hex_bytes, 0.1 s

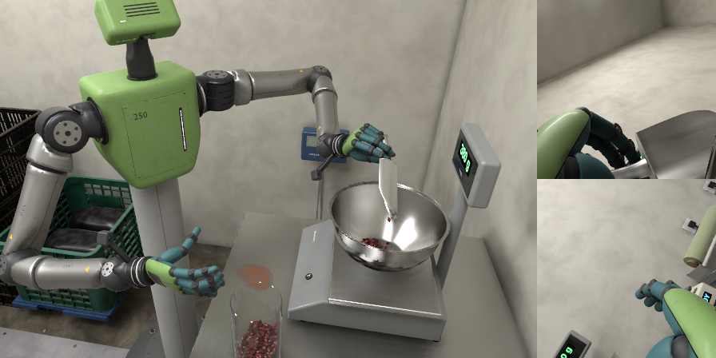R -117 543 621, 86 -33 38, 36 -13 -92, 96, tips 15 -30 112, 21 124 112, 4 124 114, -12 125 110, -29 121 89. L 278 469 852, 76 7 -64, 31 83 46, 8, tips 16 -33 124, 24 -60 125, 6 -54 125, -10 -43 56, -22 -42 51. Camera 775, 0 53 85, 100 0 0

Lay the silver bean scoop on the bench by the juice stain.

81380080482C81C807017800800800800800800800800800800800800800800800800800800800800800FFF800800800800800800800800800800800800800800800
